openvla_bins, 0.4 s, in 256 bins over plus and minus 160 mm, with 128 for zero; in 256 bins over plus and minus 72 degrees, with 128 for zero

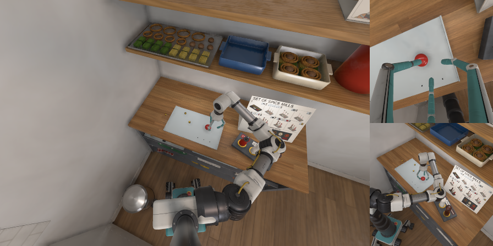R 217 27 1035, 1 49 87, 29 83 -47, 62, tips 0 -38 200, 33 19 200, -32 18 200. Base. Camera 1010, 0 -48 -88

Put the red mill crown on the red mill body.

115 122 145 128 128 128 91 128 128 128 128 128 128 128 128 128 128 128 128
